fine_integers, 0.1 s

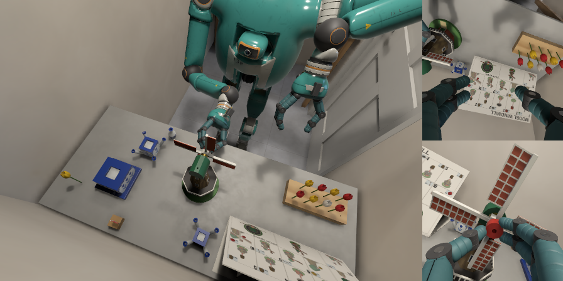R 566 -26 206, 100 0 -1, 1 -86 50, 16, tips 0 -17 145, 12 16 146, -12 16 146. L 473 201 333, 55 6 -84, -23 97 -9, 63, tips 0 41 145, 12 -40 147, -12 -40 147. Base. Camera 850 64 832, -44 -13 -89, -34 94 3
56566,-2572,20561,19338,5258,19202,1587,0,-1657,14533,1152,1639,14611,-1152,1641,14640,47332,20058,33301,-3292,25383,-205,6338,0,4074,14523,1152,-3968,14666,-1151,-3980,14659,0,0,0

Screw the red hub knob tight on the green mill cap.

56572,-2618,20553,19520,5002,19382,110,0,-413,14030,1152,660,14311,-1152,648,14293,47345,20056,33310,-3292,25382,-207,6421,0,4096,14524,1151,-4016,14664,-1152,-4014,14661,-14,-4,-1
